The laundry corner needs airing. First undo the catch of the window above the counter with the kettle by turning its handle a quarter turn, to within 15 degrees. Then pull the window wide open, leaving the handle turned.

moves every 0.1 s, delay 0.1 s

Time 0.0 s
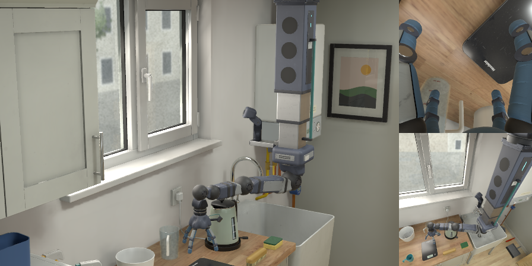C512 R501763885500600500447500415150t500414647i586500647m500586647r414500647e553705927

hold
R500499500
R500495500e500495500
R500490500e500490500
R500486500e500485500
R500482500e500484500
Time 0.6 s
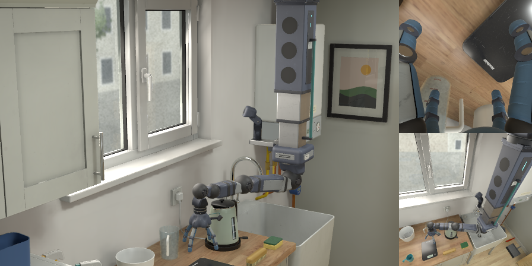C512 R501760885500600500447500415150t500414647i586500647m500586647r414500647e553701927

R500477500e500481500
R499477500e500479500
R500477500e500478500
R500477500e500477500
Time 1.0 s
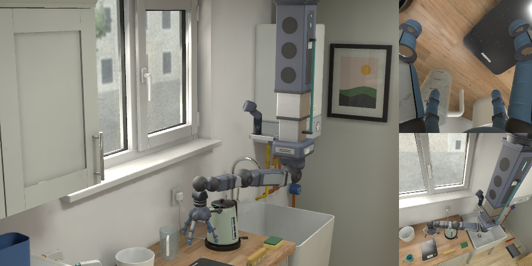C512 R501750885500600500447499415150t500414647i586500647m500586647r414500647e553692927

R500477500e500477500
R500478500e500478500
R500478500e500478500
R500477500e500477500
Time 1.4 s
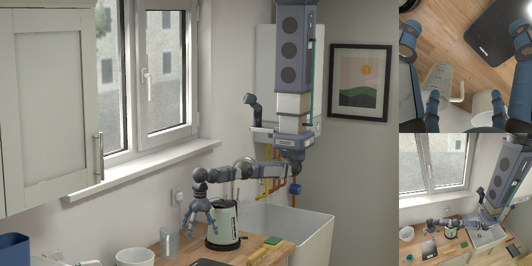C512 R501740885500600500447500415150t500414647i586500647m500586647r414500647e553682927

R500476500e500476500
R500477500e500477500
R500477500e500477500
R500478500e500477500
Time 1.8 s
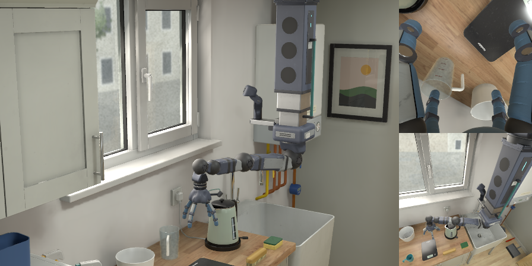C512 R501730885500600500447500415150t500414647i586500647m500586647r414500647e553672927

R500478500e500477500
R500478500e500478500
R500477500e500477500
R500476500e500477500
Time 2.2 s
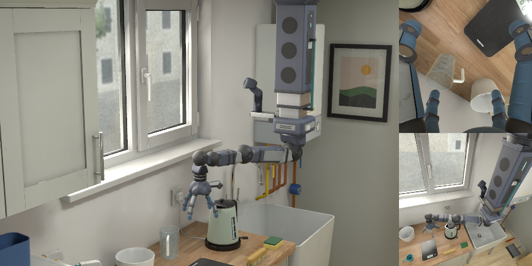C512 R501720885500600500447500415150t500414647i586500647m500586647r414500647e553662927

R500476500e500477500
R500478500e500477500
R500478500e500477500
R500477500e500477500
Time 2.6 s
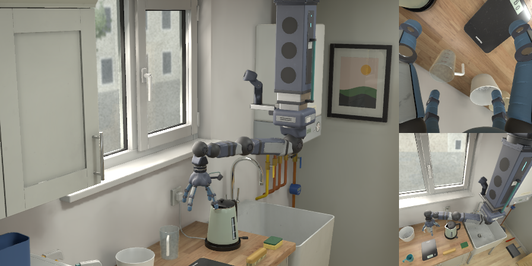C512 R501710885500600500447500415150t500414647i586500647m500586647r414500647e553652927

R500478500e500477500
R500481500e500479500
R500485500e500482500
R500490500e500487500
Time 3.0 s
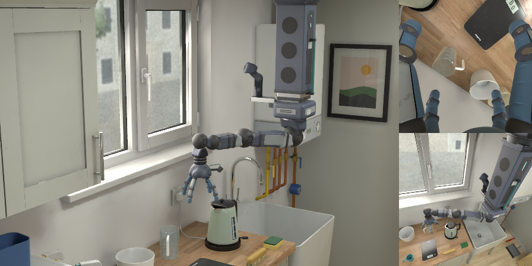C512 R501701885500600500447500415150t500414647i586500647m500586647r414500647e553643927

R500495500e500493500
R500498500e499497500
hold
hold
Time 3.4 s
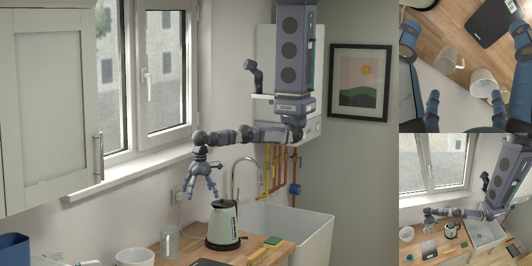C512 R501700885500600500447500415150t500414647i586500647m500586647r414500647e553641927

hold
R499498499
R497493497498502501500t500504500i496500500m500496500r504500500
R495486494496503503500t500507500i493500500m500493500r507500500e501492498
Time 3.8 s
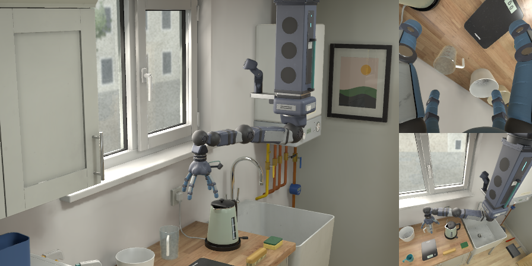C512 R500699885499600499446499416150t500414647i585500647m500585647r415500647e553642927

R491476488493506505500t500510500i491500500m500491500r509500500e507478499
R487467484489509508500t500510500i490500500m500490500r510500500
R486463483487510509500t500508500i490500500m500490500r510500500
R488465484487509509500t500506500i490500500m500490500r510500500
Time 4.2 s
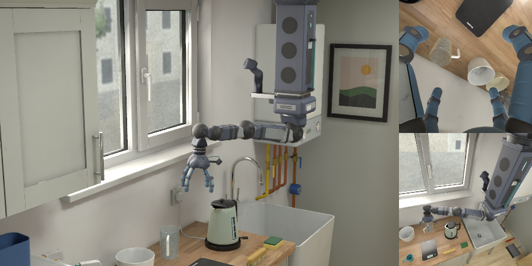C512 R496688879490599487439484423131t500427647i573500647m500573647r427500647e556634925

R488466485486509509500t500505500i489500500m500489500r511500500
R490468486485509508500t500506500i489500500m500489500r511500500
R491470488484509508500t500507500i489500500m500489500r511500500
R492472489484508509500t500507500i489500500m500489500r511500500
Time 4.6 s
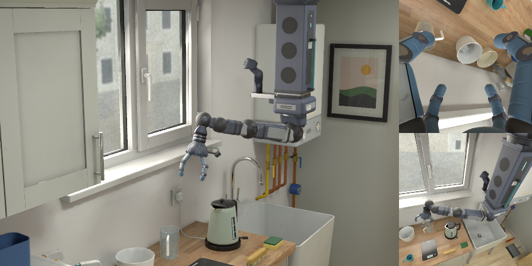C512 R490673872475592468433460438110t500434647i560500647m500560647r440500647e558636922

R493475490485507509500t500508500i489500500m500489500r511500500
R494477491485507509500t500508500i489500500m500489500r511500500
R495479493484508509500t500509500i489500500m500489500r511500500
R496481494484507509500t500508500i495500500m500495500r505500500
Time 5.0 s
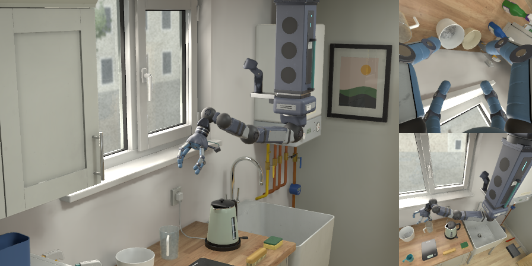C512 R487662868459578452434439457087t500445647i547500647m500547647r453500647e559644920

R497483494485507509500t500509500i494500500m500494500r506500500
R498484495485507509500t500510500
R499485496485507510500t500505499
R500486498485507510500t500506499
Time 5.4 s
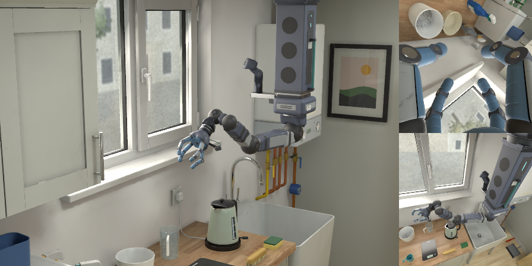C512 R486654865444559441440423480068t500456647i541500647m500541647r459500647e560659919

R502487499485508510500i495500499m500495499r505500499e506551506
R504486500484508510500t500507499i488500497m500488497r512500497e508548508
R507485501484508510500t500501501i500500499m500500499r500500499
R509484502485508511500t500499501i504500501m500504501r496500501
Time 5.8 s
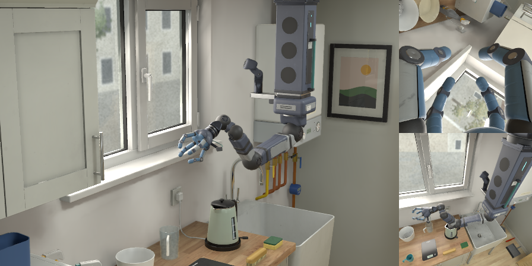C512 R486647865430536438451413505055t500462646i533500645m500533645r467500645e564677920

R510483502485508511500i506500501m500506501r494500501
R509482504485508510500
R509479505485509510500
R511477505485509510500
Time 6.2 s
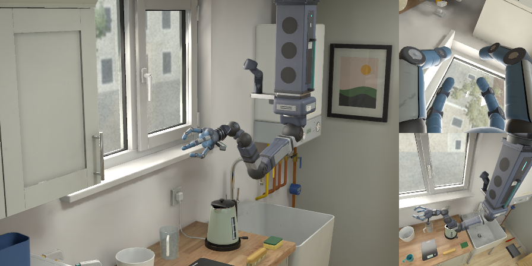C512 R489639866419511442466411530062t500461647i539500646m500539646r461500646e571685918

R513475506486509510500
R513473507486509510500
R515471507485508510500
R516469509485508509500
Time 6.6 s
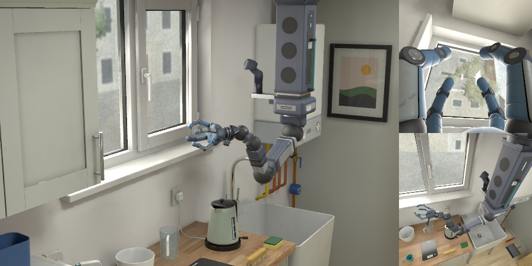C512 R495627869413488453484416551063t500461647i539500646m500539646r461500646e578689915

R517468510485508509500
R517468510485508509500
R516472509487507508500
R513477507490505506500
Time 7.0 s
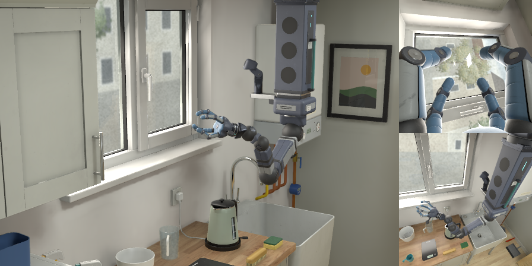C512 R502613874411468468501428570063t500461647i539500646m500539646r461500646e584687911

R509484505493504504500
R506490503496502503500
hold
R500499501
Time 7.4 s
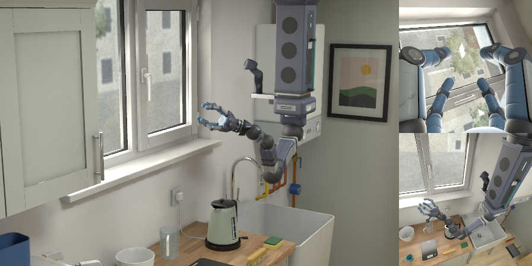C512 R506607876412460475508435576063t500461647i539500646m500539646r461500646e585686910

R500500500500501500500
R500500500
hold
hold
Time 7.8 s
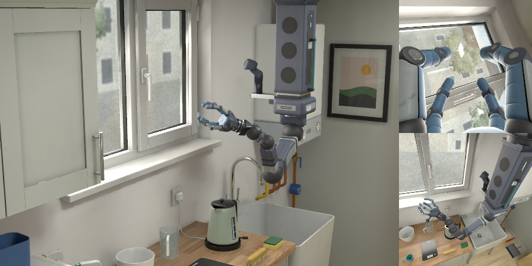C512 R506607876412460476509435576063t500461647i539500646m500539646r461500646e585686909

B497502494
B491505484
B484509472
R500500500 B478513461
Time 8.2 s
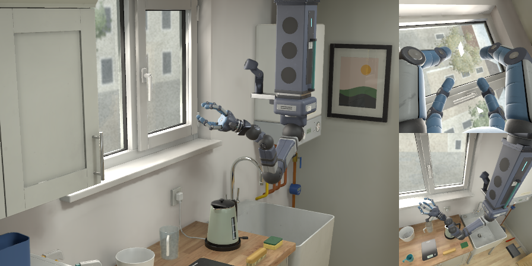C512 R504607878411460479511435575063t500461647i539500646m500539646r461500646e584686908

B473517451
B469520443
B465523435
B461525429
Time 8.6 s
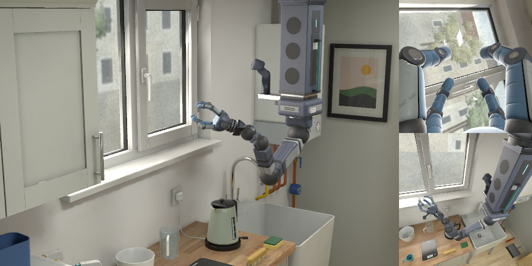C512 R495607883409460492522435573063t500461647i539500646m500539646r461500646e579686900

B459526424
B458527422
B457528421
B458528422
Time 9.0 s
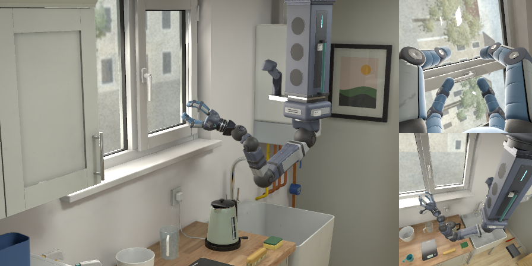C512 R485607895409460513538435566063t500461647i539500646m500539646r461500646e570686892

B459527424
B462525429
B465523435
B469520443
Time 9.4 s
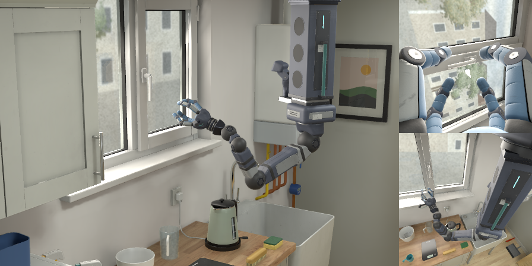C512 R477607907414460533552435556063t500461647i539500646m500539646r461500646e559686886

B473516451
B479513461
B485509472
B491505483
